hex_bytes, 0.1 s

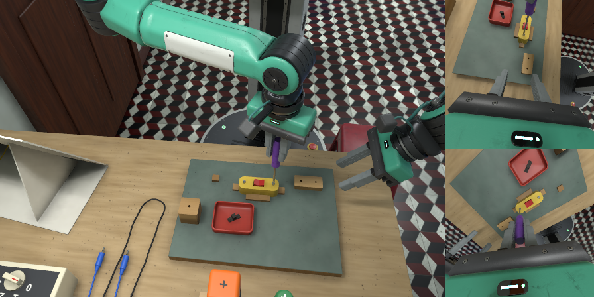R 81 543 442, 0 100 0, -86 0 51, 16. L 222 599 427, -66 75 8, 12 0 99, 46. Camera 700, -3 77 64, 100 4 0

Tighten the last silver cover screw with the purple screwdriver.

8008037F37FA802A19FF580080080080080080093D
